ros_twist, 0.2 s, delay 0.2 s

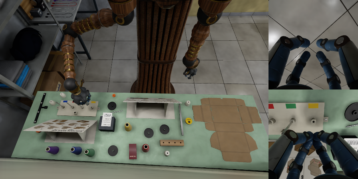R 423 -577 925, 0 0 -100, 71 71 0, 4, tips 0 -12 179, 10 1 179, -2 11 179, -12 -1 178. L -178 441 426, 0 0 -100, 0 -100 0, 30, tips 0 24 178, 25 0 179, 0 -25 179, -25 0 179. Base. Camera 845 -108 1975, -46 -7 -89, -6 100 -5

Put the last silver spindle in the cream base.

right_twist: {linear: {x: 0.000, y: 0.000, z: 0.000}, angular: {x: 0.00, y: 0.00, z: 0.00}}
right_gripper: {position: 0.027}
right_thumb: {thumb_x: 0.000, thumb_y: -0.118, thumb_z: 0.045}
right_index: {index_x: 0.184, index_y: -0.002, index_z: 0.064}
right_middle: {middle_x: 0.003, middle_y: 0.144, middle_z: 0.051}
right_ring: {ring_x: -0.174, ring_y: -0.004, ring_z: 0.058}
left_twist: {linear: {x: 0.000, y: 0.000, z: 0.000}, angular: {x: 0.00, y: 0.00, z: 0.00}}
left_gripper: {position: 0.030}
left_thumb: {thumb_x: 0.000, thumb_y: 0.000, thumb_z: 0.000}
left_index: {index_x: 0.000, index_y: 0.000, index_z: 0.000}
left_middle: {middle_x: 0.000, middle_y: 0.000, middle_z: 0.000}
left_ring: {ring_x: 0.000, ring_y: 0.000, ring_z: 0.000}
cmd_vel: {linear: {x: 0.000, y: 0.000}, angular: {z: 0.00}}
